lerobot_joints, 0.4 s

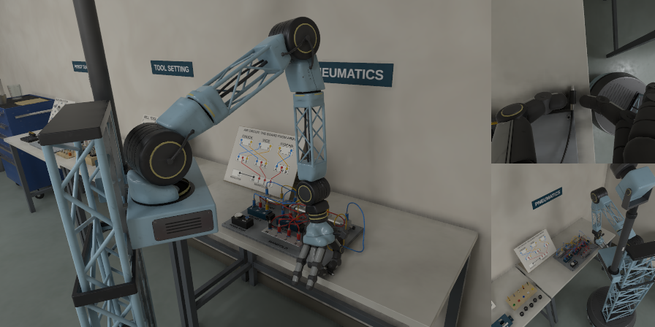R joints -19 58 -9 125 -100 10 -90, 542 9 8, 7 -29 -96, -91 -42 6, 20, tips 0 -23 158, 30 125 157, 0 21 160, -30 124 157. Torso joints 662. Camera 58 -880 795, 23 90 -37, 96 -27 -6
{"j1.pos": -19.2, "j2.pos": 57.9, "j3.pos": -8.9, "j4.pos": 124.6, "j5.pos": -100.4, "j6.pos": 9.8, "j7.pos": -90.1, "grip.pos": 13, "thumb_x.pos": 0.0, "thumb_y.pos": -22.7, "thumb_z.pos": 157.6, "index_x.pos": 30.3, "index_y.pos": 124.8, "index_z.pos": 156.9, "middle_x.pos": 0.0, "middle_y.pos": 20.7, "middle_z.pos": 160.3, "ring_x.pos": -30.3, "ring_y.pos": 124.4, "ring_z.pos": 156.5, "t1.pos": 662.0}

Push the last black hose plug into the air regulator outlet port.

{"j1.pos": -19.3, "j2.pos": 57.9, "j3.pos": -8.9, "j4.pos": 124.6, "j5.pos": -100.2, "j6.pos": 9.8, "j7.pos": -90.3, "grip.pos": 6, "thumb_x.pos": 0.0, "thumb_y.pos": -17.7, "thumb_z.pos": 157.6, "index_x.pos": 30.3, "index_y.pos": 125.1, "index_z.pos": 157.0, "middle_x.pos": 0.0, "middle_y.pos": 15.6, "middle_z.pos": 160.3, "ring_x.pos": -30.3, "ring_y.pos": 124.4, "ring_z.pos": 156.4, "t1.pos": 662.0}
